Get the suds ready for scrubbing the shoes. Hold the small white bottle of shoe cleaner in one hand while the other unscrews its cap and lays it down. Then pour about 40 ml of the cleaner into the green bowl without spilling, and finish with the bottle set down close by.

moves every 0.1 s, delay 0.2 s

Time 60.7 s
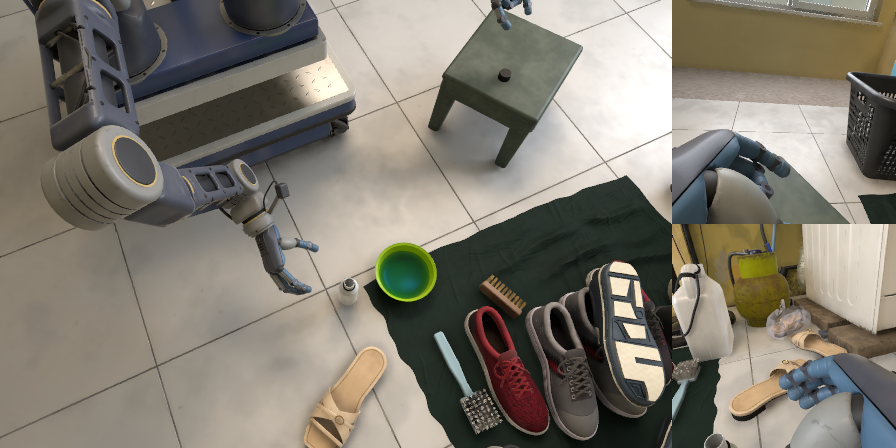C567 R484711319581557485482500402070t513498604i518581605m503580605r490581602e429617316 L588667436552558437423500436032t513491604i513430605m506463562r492466555e522570481

hold
hold
hold
hold
hold
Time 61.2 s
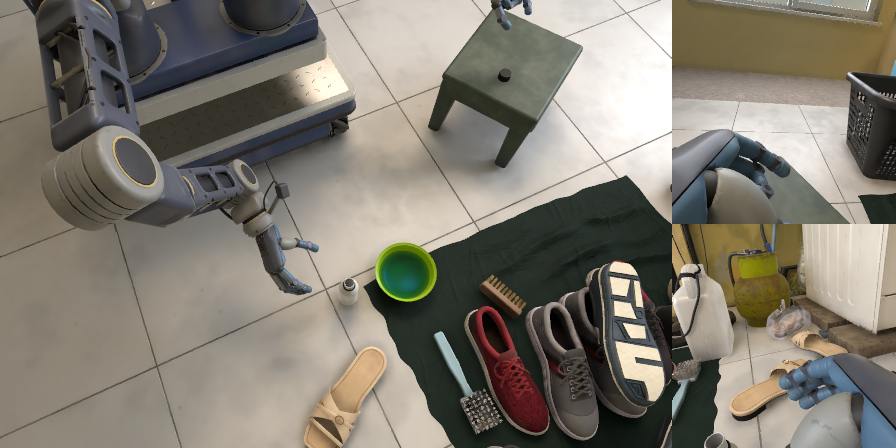C567 R484711319581557485482500402070t513498604i518581605m503580605r490581602e429617316 L588667436552558437423500436032t513491604i513430605m506463562r492466555e522570481

hold
hold
hold
hold
hold
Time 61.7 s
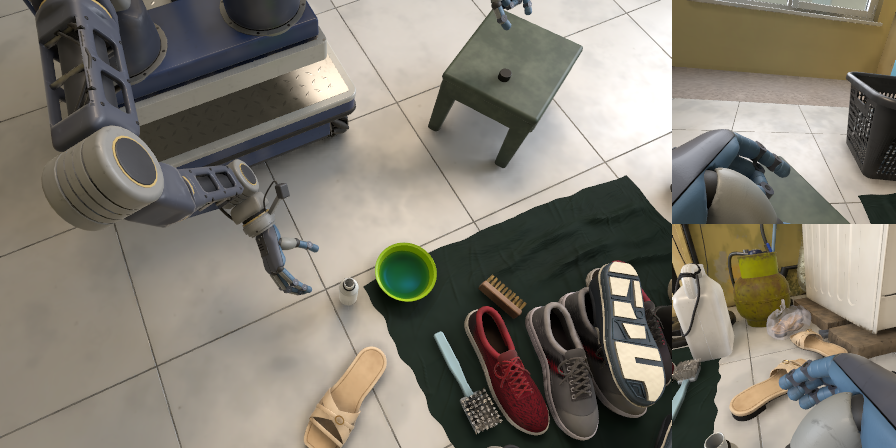C567 R484711319581557485482500402070t513498604i518581605m503580605r490581602e429617316 L588667436552558437423500436032t513491604i513430605m506463562r492466555e522570481

hold
hold
hold
hold
hold
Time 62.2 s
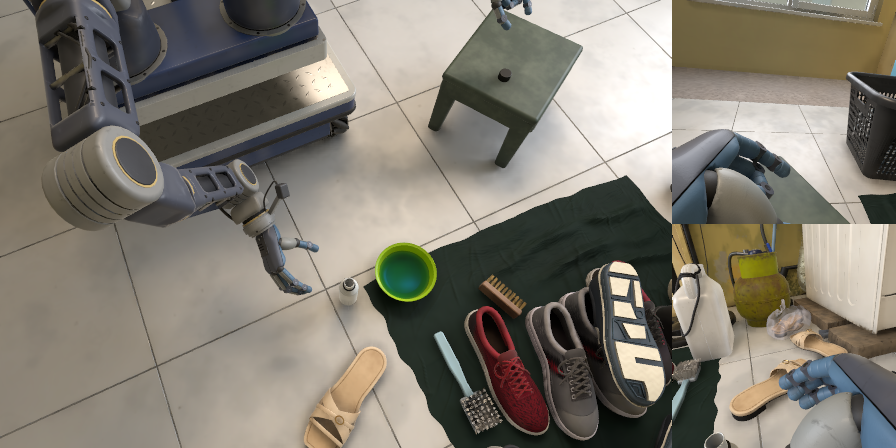C567 R484711319581557485482500402070t513498604i518581605m503580605r490581602e429617316 L588667436552558437423500436032t513491604i513430605m506463562r492466555e522570481

hold
hold
hold
hold
